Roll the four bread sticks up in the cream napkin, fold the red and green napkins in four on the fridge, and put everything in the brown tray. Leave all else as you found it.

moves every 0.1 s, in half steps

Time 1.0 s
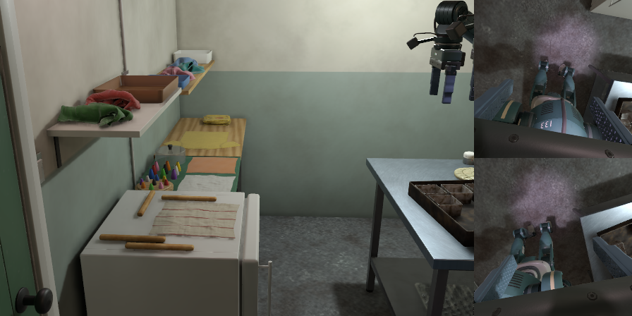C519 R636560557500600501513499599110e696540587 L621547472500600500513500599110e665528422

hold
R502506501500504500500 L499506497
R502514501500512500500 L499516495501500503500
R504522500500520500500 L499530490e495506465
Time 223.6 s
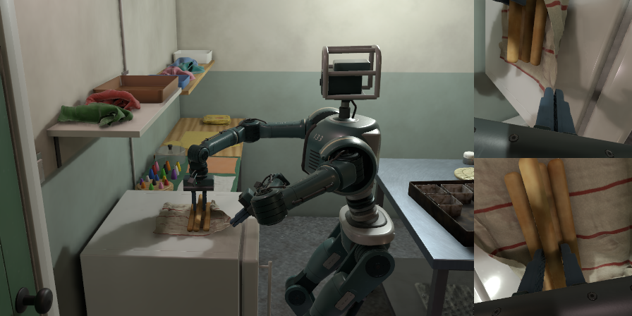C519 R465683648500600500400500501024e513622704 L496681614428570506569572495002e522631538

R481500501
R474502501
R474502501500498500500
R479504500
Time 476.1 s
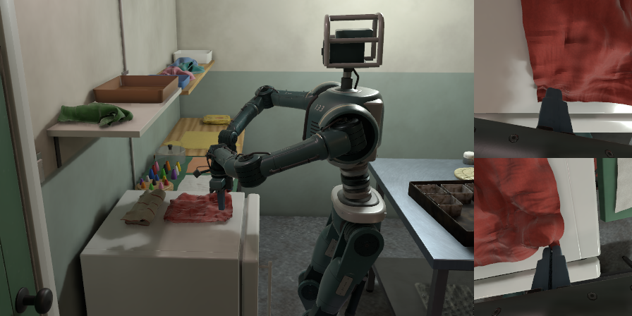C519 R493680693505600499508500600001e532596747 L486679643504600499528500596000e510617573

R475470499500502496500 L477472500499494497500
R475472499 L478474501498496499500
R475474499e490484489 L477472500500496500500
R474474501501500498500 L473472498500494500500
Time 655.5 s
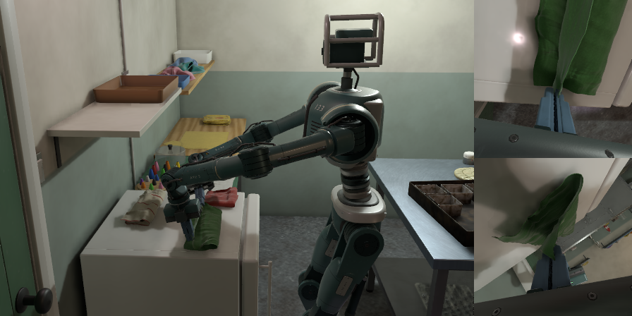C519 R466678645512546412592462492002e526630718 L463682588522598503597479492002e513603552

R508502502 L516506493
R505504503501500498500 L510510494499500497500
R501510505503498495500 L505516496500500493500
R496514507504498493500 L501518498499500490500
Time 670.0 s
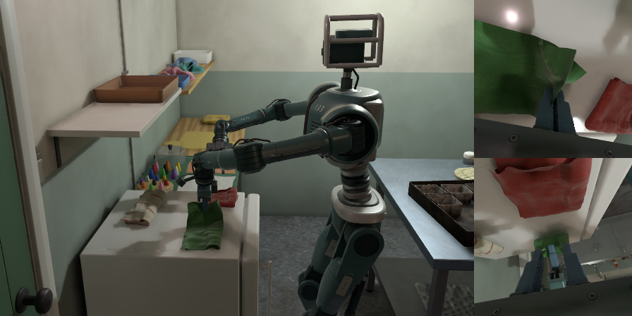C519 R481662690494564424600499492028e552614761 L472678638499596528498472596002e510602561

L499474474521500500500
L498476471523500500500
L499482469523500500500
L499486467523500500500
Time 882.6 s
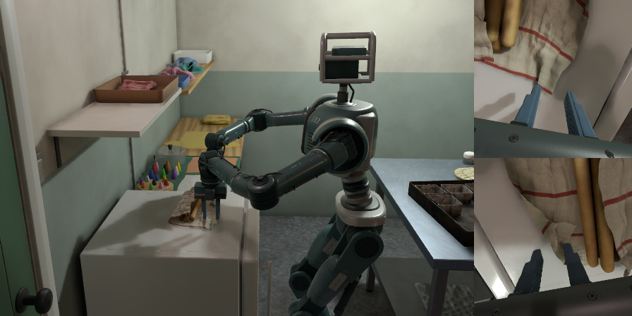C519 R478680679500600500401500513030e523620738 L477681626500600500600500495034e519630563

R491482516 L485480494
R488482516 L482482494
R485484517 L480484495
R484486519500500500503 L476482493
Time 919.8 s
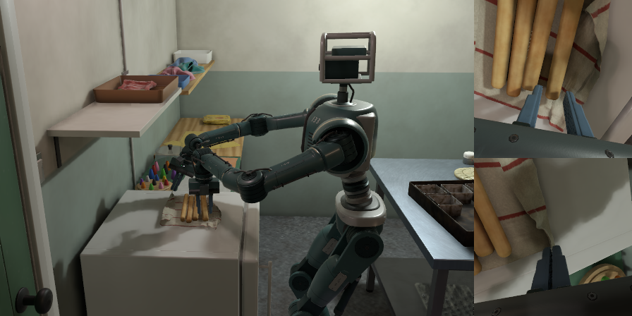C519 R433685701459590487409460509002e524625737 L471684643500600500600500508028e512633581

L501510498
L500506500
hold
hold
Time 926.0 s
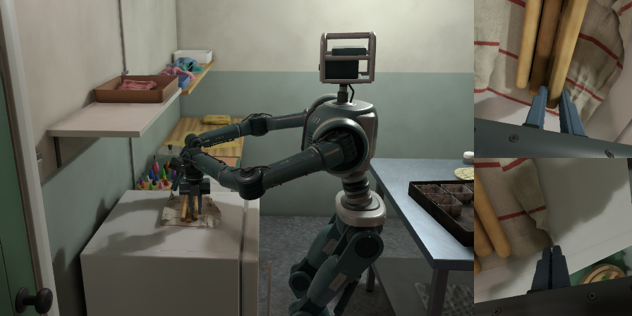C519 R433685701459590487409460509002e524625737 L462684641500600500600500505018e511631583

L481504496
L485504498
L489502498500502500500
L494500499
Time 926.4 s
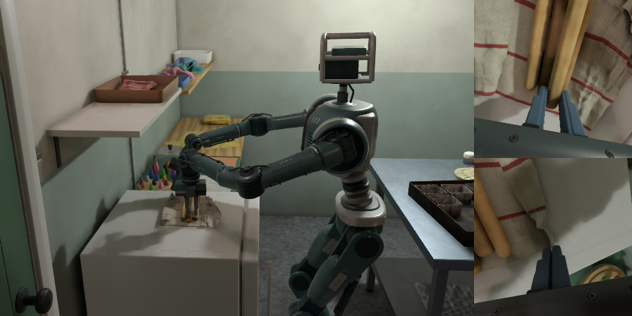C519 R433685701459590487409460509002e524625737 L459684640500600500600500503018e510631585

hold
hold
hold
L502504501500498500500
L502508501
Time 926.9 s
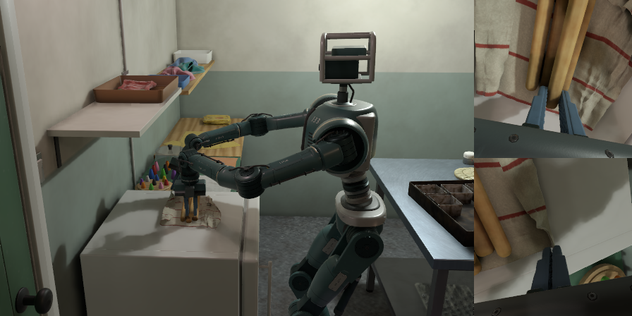C519 R433685701459590487409460509002e524625737 L458684640500600500600500503018e510631585

L502508501500498500500
L501506498
L501504498500498500500
hold
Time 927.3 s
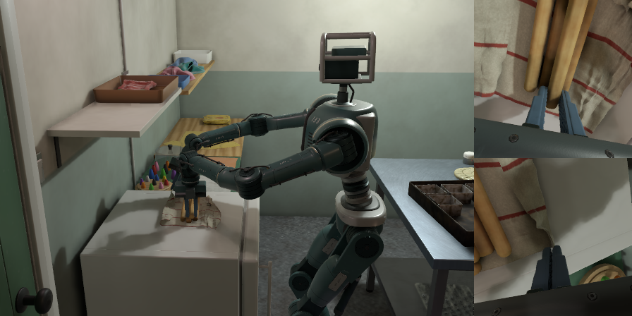C519 R433685701459590487409460509002e524625737 L459686640500600500600500504018e510632585

hold
L500502500500500500507
hold
hold
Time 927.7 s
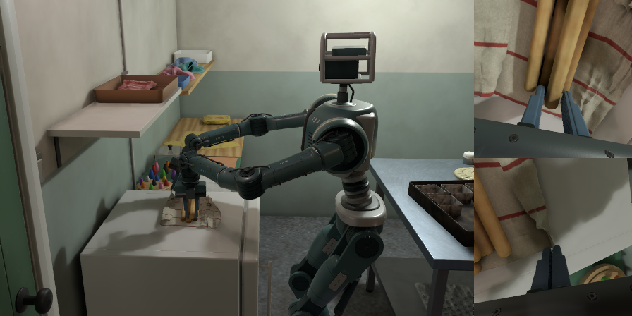C519 R433685701459590487409460509002e524625737 L459686640500600500600500505025e510632585

hold
L502498501500500500506
L500492500
L500484500
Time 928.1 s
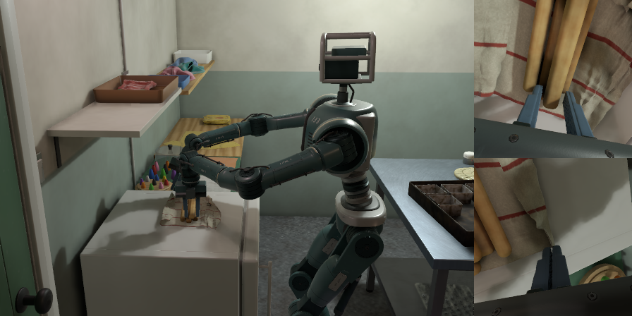C519 R433685701459590487409460509002e524625737 L459685640500600500600500505031e510632585

L498474499
L499466497
L498466496
L496474495502502501503
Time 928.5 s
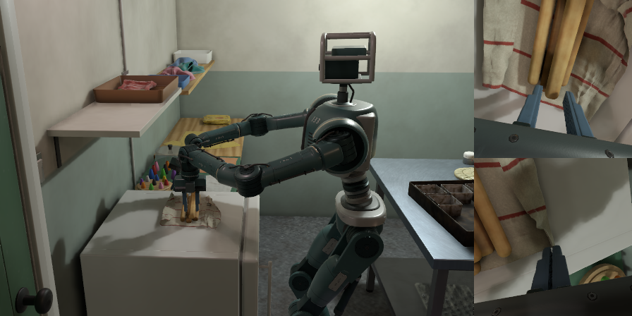C519 R433685701459590487409460509002e524625737 L459679640500600500600500505031e510629584

L490482494504502505500
L480486491506502506500
L472488488506502506500
L465492489508502507500e499488495
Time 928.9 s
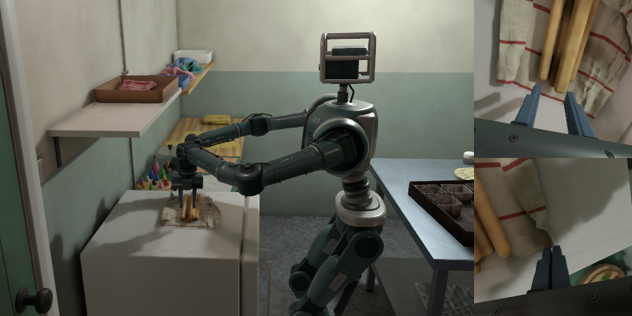C519 R433685701459590487409460509002e524625737 L455676638497600504600503503034e510628583

L462494489507502509500
L464496490507504509500
L467500492508502507500
L469504493506500506500
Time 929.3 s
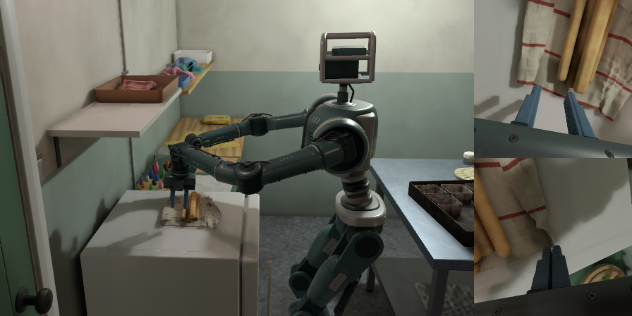C519 R433685701459590487409460509002e524625737 L447675636491599509600509501034e510626582

L473508495506500506500
L472512497506502506500
L472516497508502507500
L473518498508500507500
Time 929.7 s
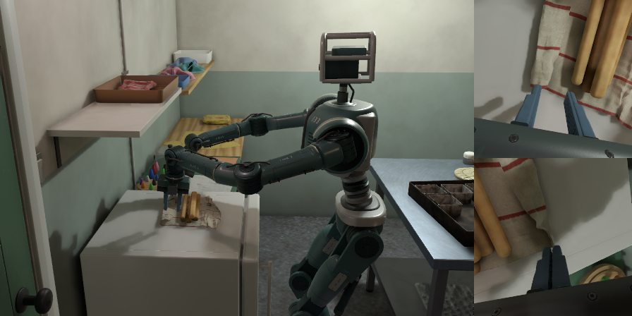C519 R433685701459590487409460509002e524625737 L441677635487598514599513501034e510627584

L479516497
L484512500503500502500
hold
hold
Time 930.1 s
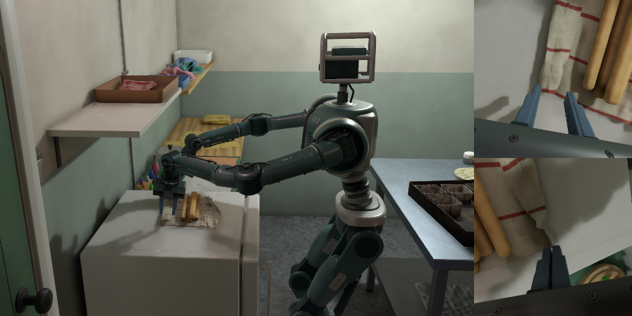C519 R433685701459590487409460509002e524625737 L437680635485597517599515502034e509628585

hold
hold
L499504502497502501497
L498510503
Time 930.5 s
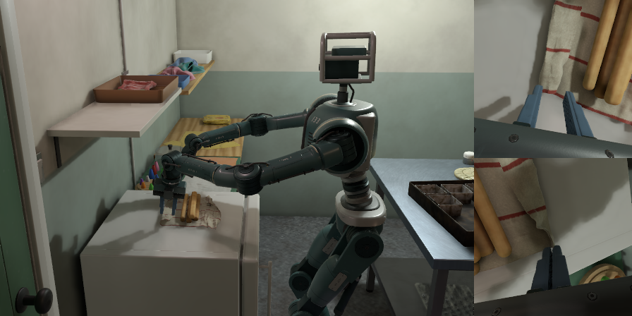C519 R433685701459590487409460509002e524625737 L437680635485598516599515501031e509628586

L497514505495502501497
L498518503491502499500
L498518503490504501497
L498518503492504502500
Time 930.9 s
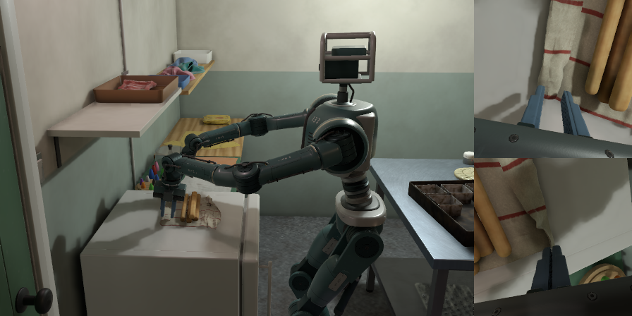C519 R433685701459590487409460509002e524625737 L437684636485598511599516497025e509629589

L497520501493502500500
L498520503
L500520504496500500500
L500520500496500500500
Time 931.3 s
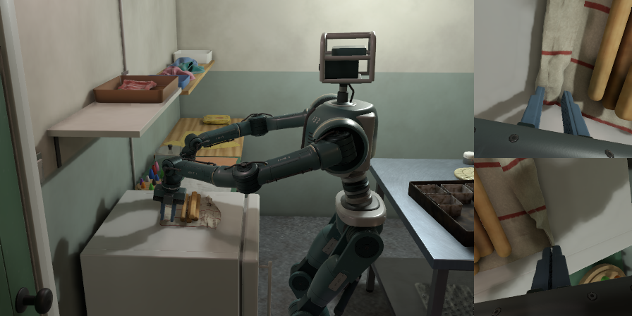C519 R433685701459590487409460509002e524625737 L436688636485599507599515496025e509630592

L500516500
L500510500497500501500
L500506500
hold
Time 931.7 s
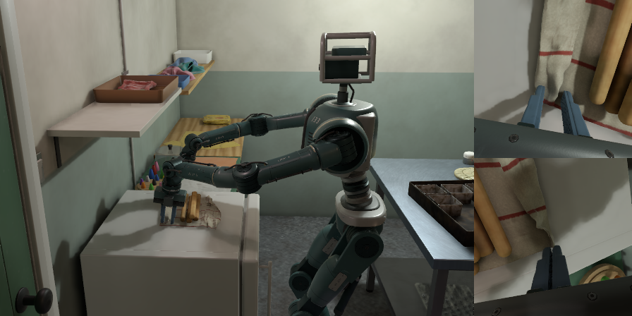C519 R433685701459590487409460509002e524625737 L436690636485599506599515496025e509631593

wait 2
L500502500500500500497
L503502499
L504502500500500500497
hold
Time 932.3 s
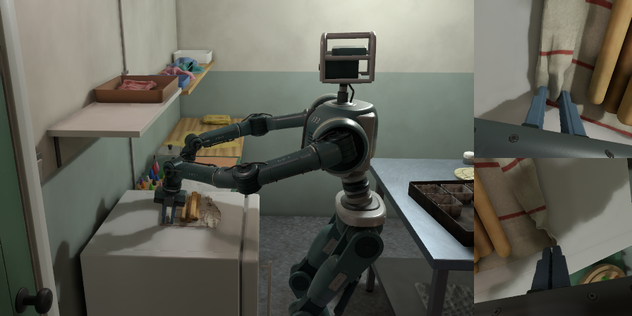C519 R433685701459590487409460509002e524625737 L437690636485599506599515496019e509631593

L503502499500500500497
L504502500
L504500500500500500497
L504502500
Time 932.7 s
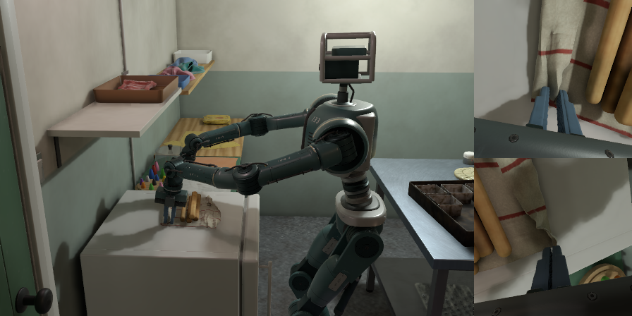C519 R433685701459590487409460509002e524625737 L438690636485599506599515496013e509631592

L503502499500500500497
L503500499
L503500499500500500497
L503502499
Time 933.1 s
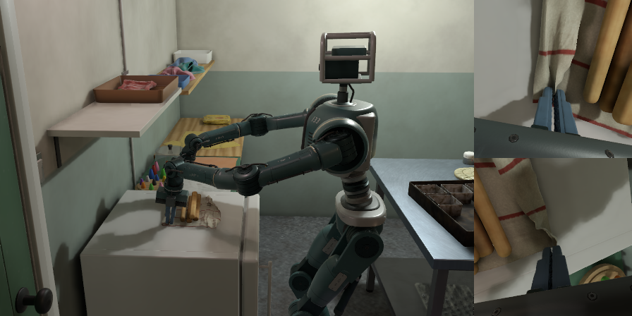C519 R433685701459590487409460509002e524625737 L438690636485599506599515496004e509631591

L503500499500500500497
hold
hold
hold
R502496501 L498496499503500499500
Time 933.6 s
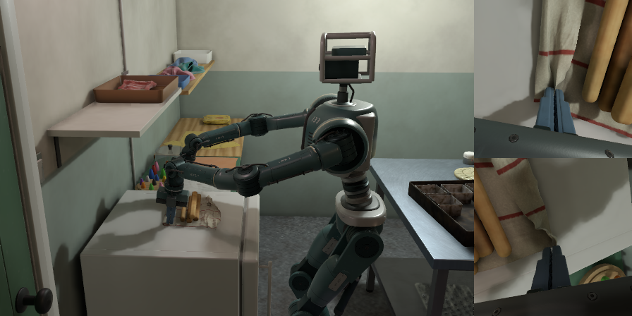C519 R433685701459590487409460509002e524625737 L439690636485599506599516496002e509632591

R504494500499500497500 L498490499503500499507
R507490500500500496500 L498484496503498499500
R510488499500500496500 L498478496504498500500
R512486500500500496500 L498476496506498501500
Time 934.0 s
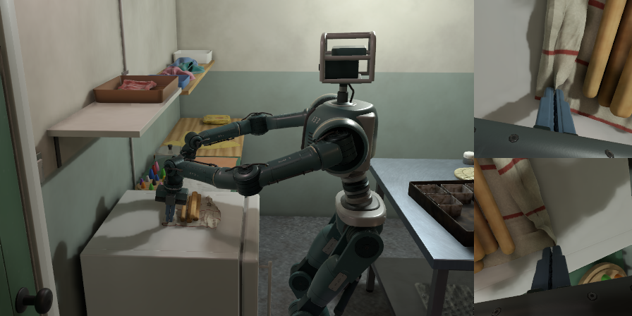C519 R435683701461591487408462509002e524624738 L438687635485599508599515497002e509631589

R512486500500498496500 L499476497504498500500
R512488500499498495500 L501480498504498498500
R512488500499498495500 L503480499506500497500
R514490499497498494500 L506480497506500497500
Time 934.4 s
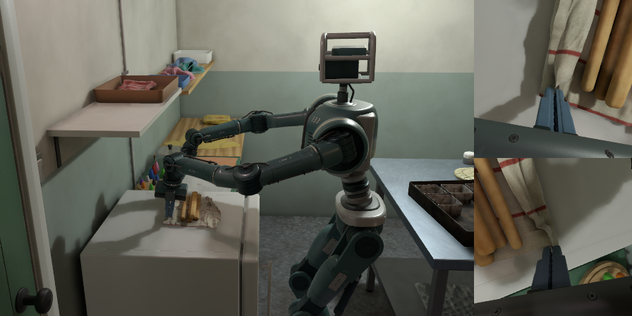C519 R437680701465593486406466508002e524622740 L438683635486598512599514499002e509629587

R513488498497498494500 L509478496505500496500
R514490499497498494500 L514480496505498496500e501490482
R514490499497498494500 L516482496505498496500
R514490499497496494500 L518484497505500496500
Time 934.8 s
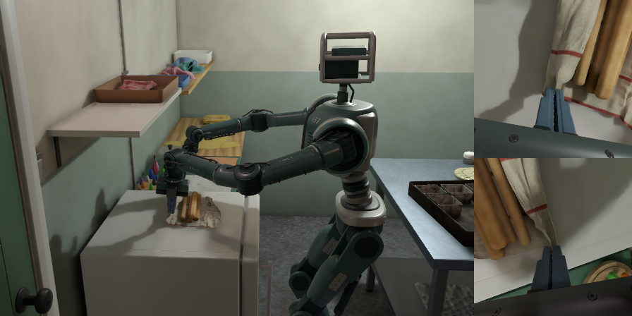C519 R440678700470594483405470507002e524621742 L441678634488598515599512500002e510628583

R514490499498496492500 L518486497505500496500
R517492498498498492500 L518492497506500494500
R521494496496498491500 L519492495506500494500
R521494496496496491500 L523492497506500494500
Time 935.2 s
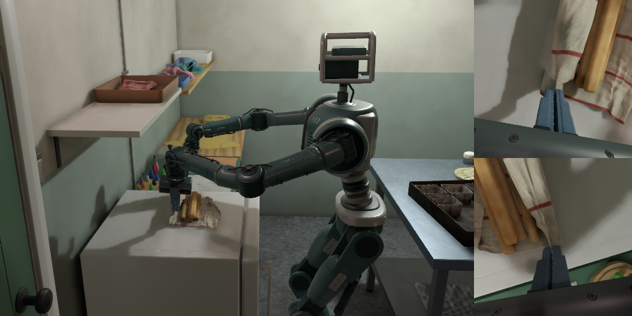C519 R444676700476595480403476506002e525621743 L445676633492598519600508501002e511628579

R523494497496496491500 L523494497506500494500
R522496499496496491500 L524496495506500494500
R522498499496496491500 L525498496506500494500
R523500497496496491500 L524498495506498494500
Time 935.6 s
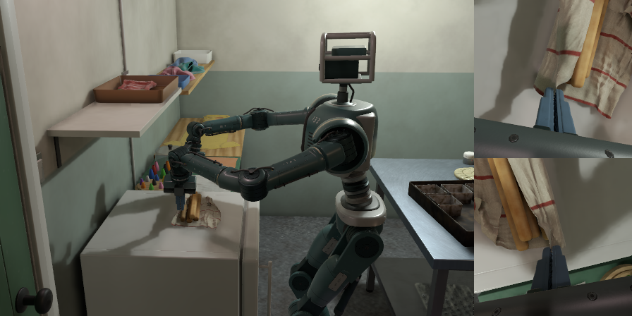C519 R449675699483596477402483503002e525621745 L450675633496597523600504501002e513629575

R523502497496496491500 L523502497507498495500
R520506498496496491500 L523504497507500495500
R520508498496496491500 L523506497506500497500
R519510499496496491500 L520508498506500497500
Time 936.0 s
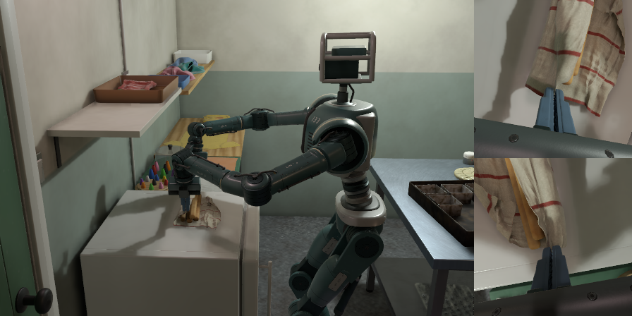C519 R453676699490596474401490501002e526622746 L455675632498596528600501502002e516631571

R517512498496496491500 L519512499506500497500
R514514499495498493500 L515514497506500497500
R511516497494498494500 L512518495505500499500
R507514500496498495500 L508514498504500500500
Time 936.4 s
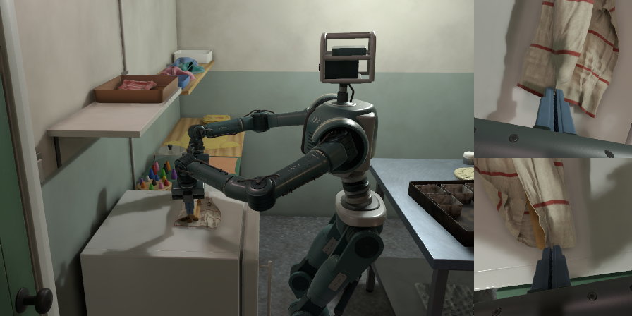C519 R456679698496595470400495499002e526624746 L459678631500594533600499502002e518634567

R504512500 L504510500
L503506499502500501500
hold
hold
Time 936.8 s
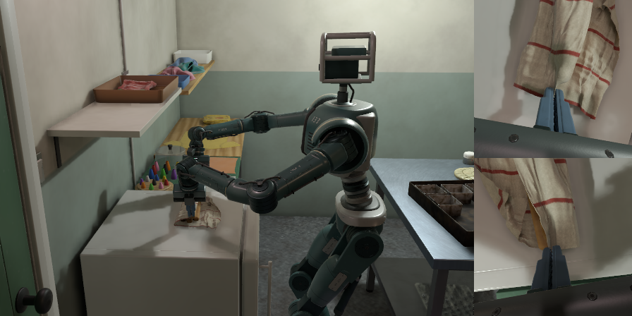C519 R457680699497595469400496499002e526624746 L459680631500594534600500502002e519635566

hold
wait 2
R501502498499500497500 L502504501
R503506499 L504510500
R503510499 L508516498
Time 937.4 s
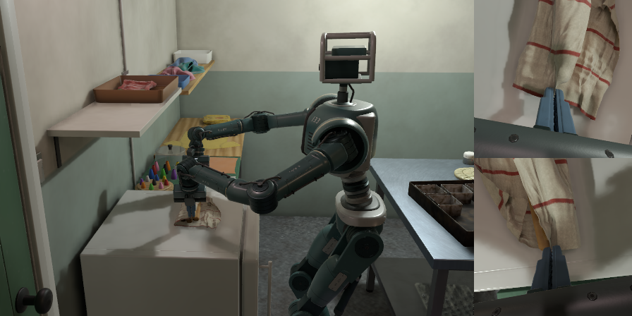C519 R457681698498595469400498499002e526625746 L460681631499594534600500502002e519635566

R502512501499500497510 L511518497500500500510
R503510499500498496505 L513518498500500500504
R505510499500498496515 L511516497500498500512
R513506498 L514510496
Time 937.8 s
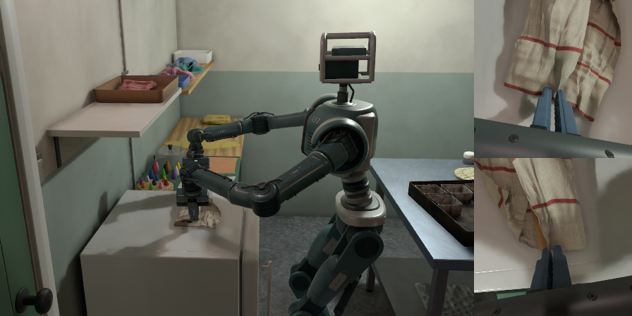C519 R458683698501595469400500498004e526626744 L462684631499594534600500502008e521637565

R519504499 L518506497
R523502497 L522504499
R523504497 L523504497e507494483
R521504496 L521506496498502499500e505494487
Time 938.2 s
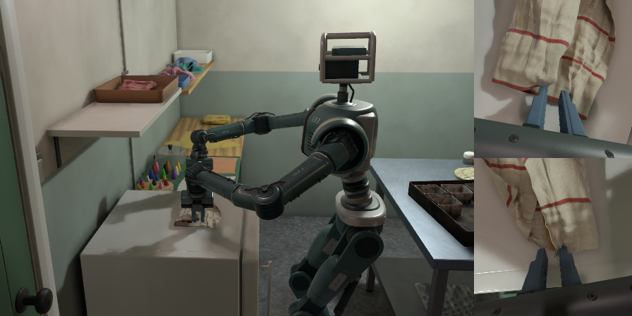C519 R462684698501595469400500498017e528627748 L466686630499594534600500503017e523637561

R520502498503500499500 L520504498
R521498496507502500500 L519500495494502499503
R523494497511504502504e502486513 L520496493490502501504
R520492498511504502500e499484509 L519494495488504500500
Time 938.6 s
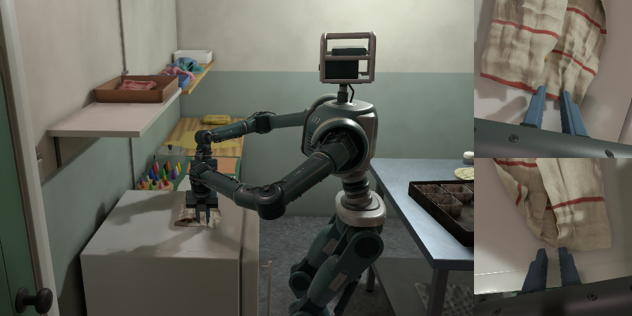C519 R467684697500596474400500499018e529626752 L471686629500595530600500501021e524636559

R516490496512504500507e498484503 L517492494488504500504
R513488494510504499500 L514490496488504500500
R510488492510504499504 L512490495489504498504
R505488491510504499500 L511490497491506499500
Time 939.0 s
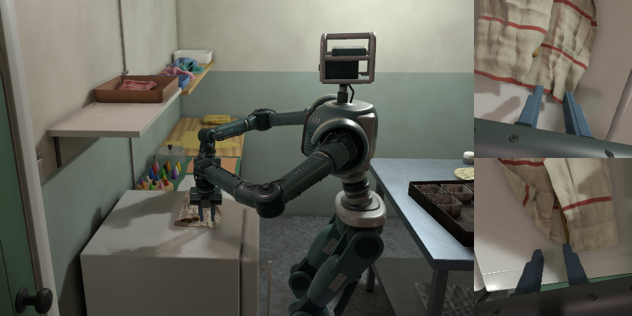C519 R470681696500598481400500502029e529623752 L474684628501598522600500498029e523635560

R504488489509504501504 L511488497490506501503
R504486486509504501500 L509486496490504501500
R502486485510504499504 L508486498491504499504
R501486482510504499500 L506486497491504499500
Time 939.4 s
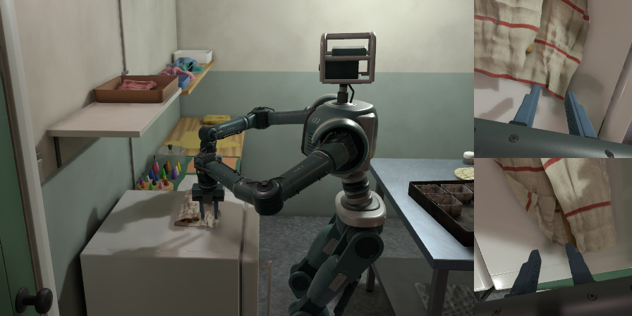C519 R470679693499599488400500505037e527620748 L476681628501599515600500495036e522633560

R501486482507504500500 L505486499490504501500
R500488484504504500500 L504488498493504500500
R498492487504502500500 L503490499494502499500
hold
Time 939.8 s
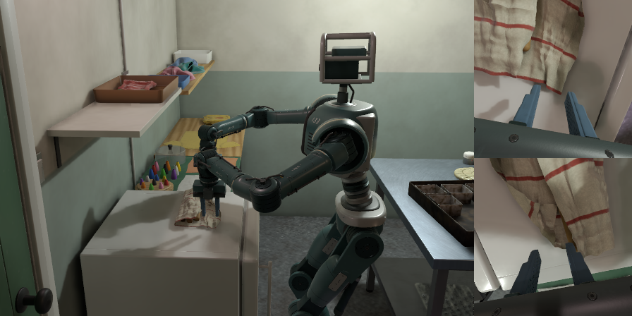C519 R470676690499600493400500508037e525618745 L477679627501600509600500492036e521632561

L500498500500500500503
R500500500
hold
hold
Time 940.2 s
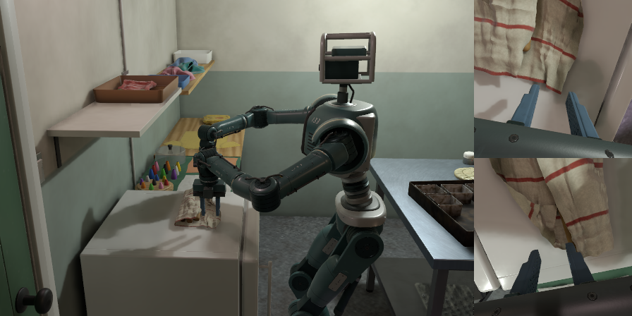C519 R470676689499600493400500508037e525618744 L477678627501600509600500492039e521631562

hold
R499500497500492500500
R500500493503482499500
R500500488503474499500
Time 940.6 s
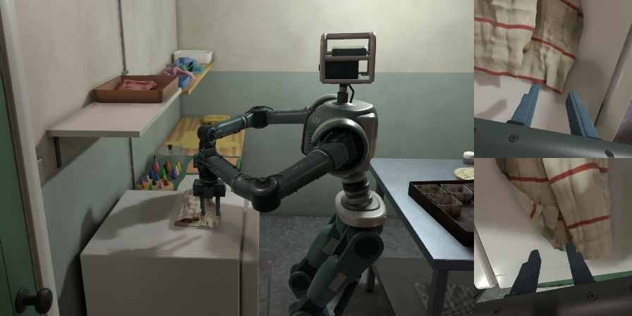C519 R470676688500600494400500499037e524618743 L477678627501600509600500492039e521631561

R501500487502468501500
R501500487502464501500
R499502486503462502500
R499502486503462502500
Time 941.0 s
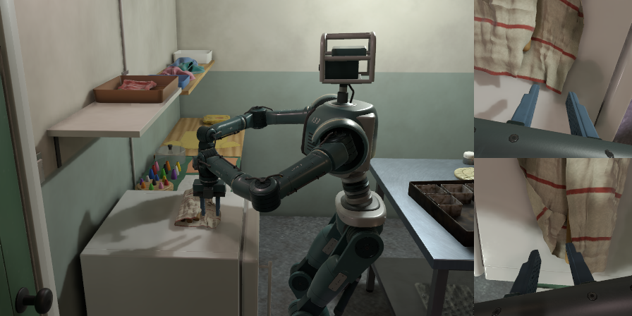C519 R470676685500600496404499472037e523618740 L477678627501600509600500492039e521631561

R501502487503464502500
R500502488502464501500
R499502490502464501500
R499502490502464501500
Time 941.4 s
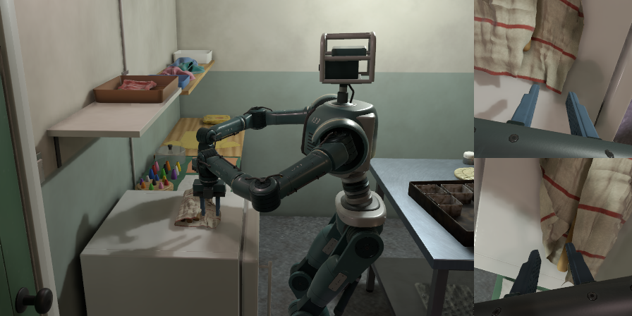C519 R470677683501600498415499448037e522617737 L477678627501600509600500492039e521631561

R499502490503464502500
R499502490503462502500
R499502490504462500500
R499504490502464501500
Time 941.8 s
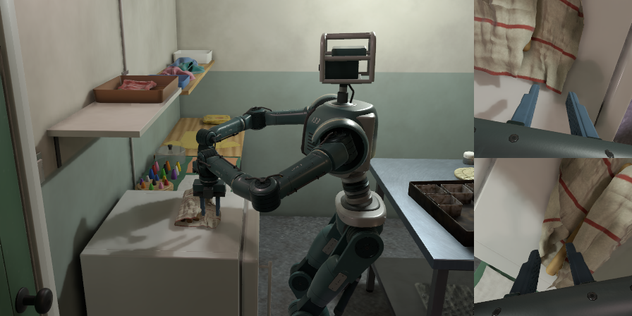C519 R470677680500600500433500426037e521617734 L477678627501600509600500492039e521631561

R498508492500464500500
R500512493500464500500
R500512493500464500497
R500514493500464500500
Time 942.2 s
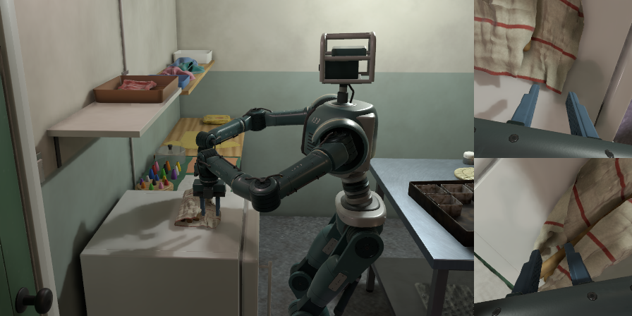C519 R470680679500600500455500411034e521618732 L477678627501600509600500492039e521631561

R500518493500464500500
R500520493500464500500
R499520495500464500500
R500516496500472500500
